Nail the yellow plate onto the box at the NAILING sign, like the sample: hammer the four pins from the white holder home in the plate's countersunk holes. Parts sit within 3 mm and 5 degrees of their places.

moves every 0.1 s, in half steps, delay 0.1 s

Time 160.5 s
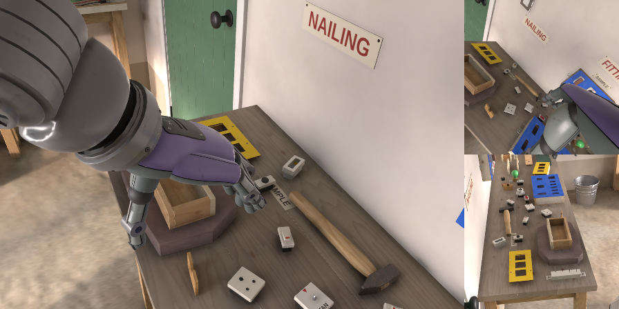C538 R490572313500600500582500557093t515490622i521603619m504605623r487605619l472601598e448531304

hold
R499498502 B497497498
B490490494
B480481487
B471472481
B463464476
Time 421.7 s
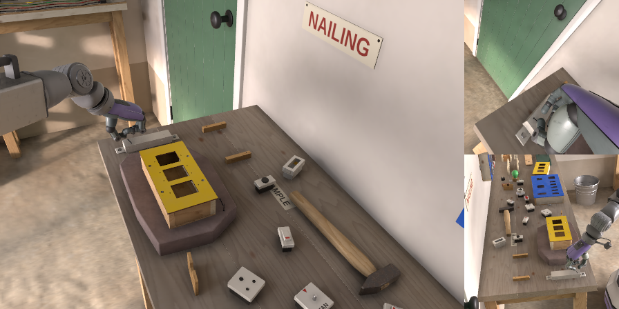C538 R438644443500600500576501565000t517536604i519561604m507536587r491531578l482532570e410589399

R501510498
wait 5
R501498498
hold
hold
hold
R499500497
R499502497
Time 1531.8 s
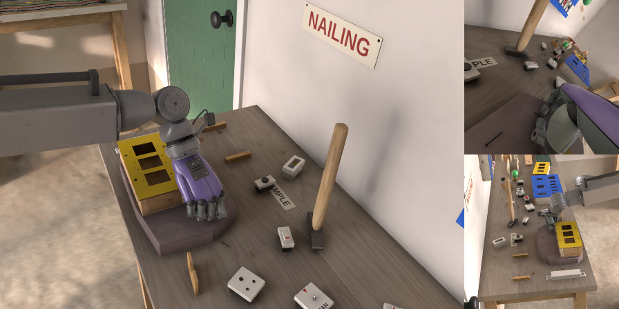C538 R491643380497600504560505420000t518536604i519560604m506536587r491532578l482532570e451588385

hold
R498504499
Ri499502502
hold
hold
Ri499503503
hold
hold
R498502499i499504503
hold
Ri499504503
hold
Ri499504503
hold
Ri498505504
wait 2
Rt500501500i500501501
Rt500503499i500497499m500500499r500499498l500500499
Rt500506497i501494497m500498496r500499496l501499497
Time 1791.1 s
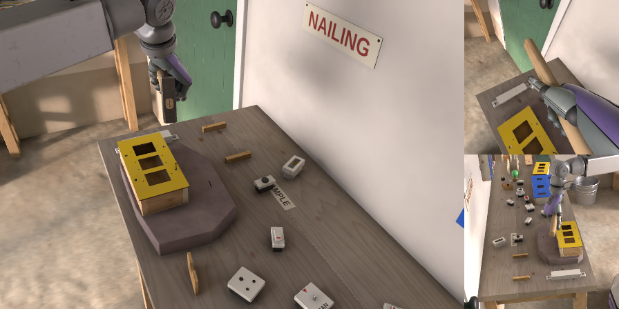C538 R462604421462590481559540570000t578584582i522534568m506535573r489532574l473535566e450550390

hold
hold
R501498498501498498500
R504500498503496495500
R504502498503496495500
R502502497503498495500
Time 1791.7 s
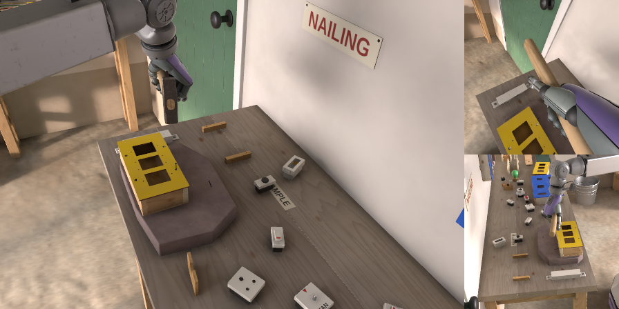C538 R462604421463591482558538572000t578584582i522534568m506535573r489532574l473535566e450550389

R501500498
R501518498
R501632498
R499716497
R499570497
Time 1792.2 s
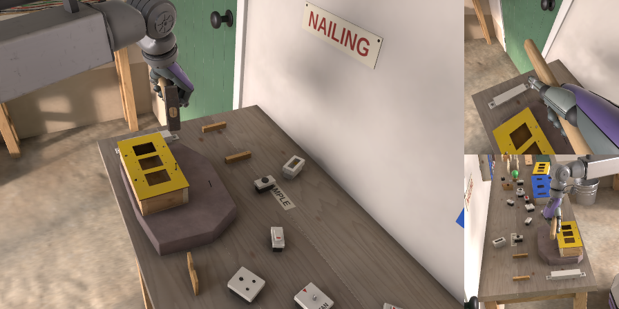C538 R463614421464592483558536573000t578584582i522534568m506535573r489532574l473535566e450559388

R499344497499500497500
R497300493m500499495r500499495
R496426495l500500498
R500622500
R502718501
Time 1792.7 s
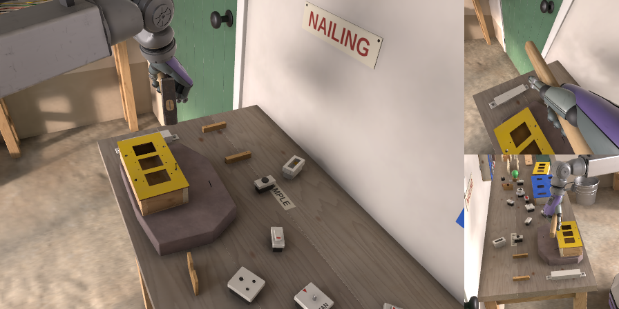C538 R462606421465592483558536573000t578585582i522534568m506534573r490531573l473535566e449552388

R499566497i500500496m500500495l500500498
R501348496
R499300494
R497424493l500500498
R500622500
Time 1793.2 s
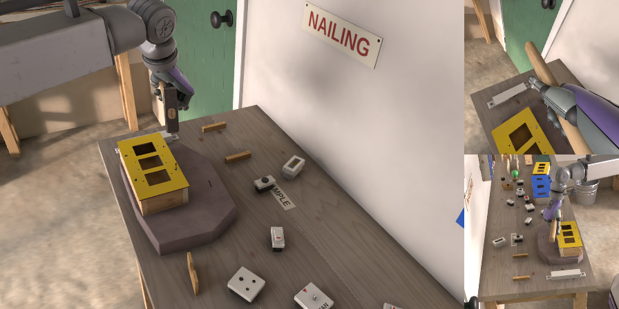C538 R463607421465592483558535573000t578585582i522533568m506534572r490531572l473534565e449553388

R501720498
R501568498l500500498
R499342497
R498298496
R496426495l500500498
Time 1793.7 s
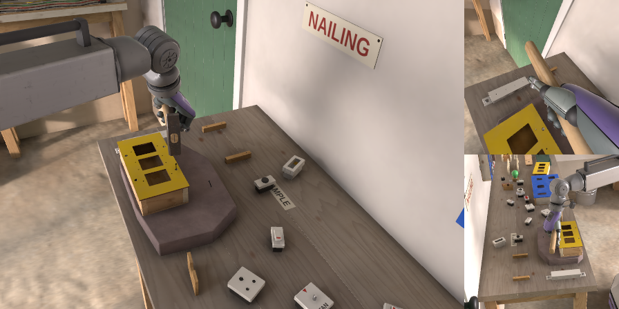C538 R463617421464592483558536573000t578585582i522533568m506534573r490532573l473534564e450561388

R501622498
R501720498
R501568498l500500498
R499344497
R499298494
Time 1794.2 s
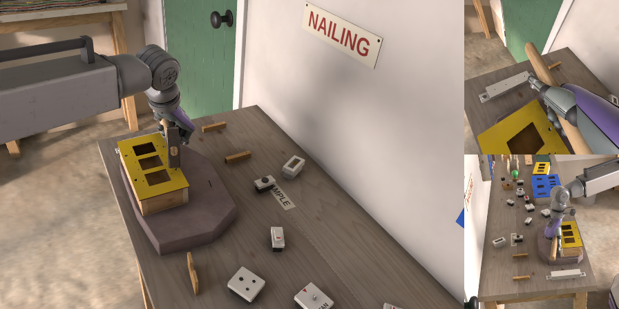C538 R463630421464591482558537573000t578585582i522533568m506534573r490532573l473533564e450572389

R497402493l500500498
hold
R500498500
Rl500500498
hold
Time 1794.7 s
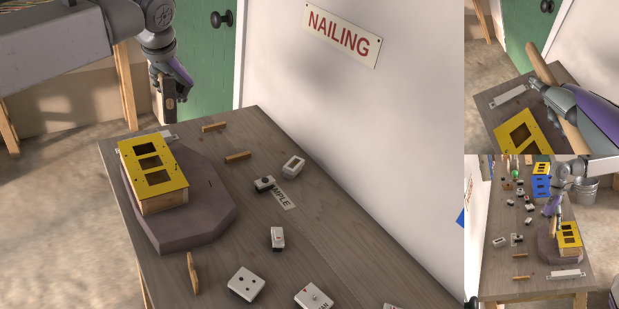C538 R463605421465592483558536573000t578585582i522533568m506534572r490531572l473533563e449551388

hold
R499496497500498500500
R499496497503496499500
R501498498506496499500
R501498498506496499500
hold
